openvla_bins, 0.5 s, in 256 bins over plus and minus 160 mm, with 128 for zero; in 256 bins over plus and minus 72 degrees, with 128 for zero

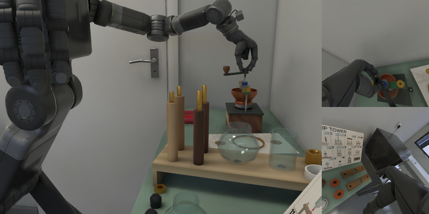R -110 -43 277, 2 96 27, 36 24 -90, 96, tips 15 -12 123, 21 106 124, 4 106 125, -13 107 122, -28 104 102. L 308 -145 1001, 2 98 20, -96 7 -28, 15, tips 15 -31 124, 24 -60 126, 6 -61 125, -10 -43 56, -22 -42 51. Base. Camera 377, -3 -96 -26

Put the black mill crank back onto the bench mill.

128 128 128 128 128 128 255 128 128 128 128 128 128 128 128 128 128 128 128 128 128 128 128 131 129 128 148 133 2 128 128 128 128 128 128 128 127 128 128 128 128 128 128 128 128 128 128
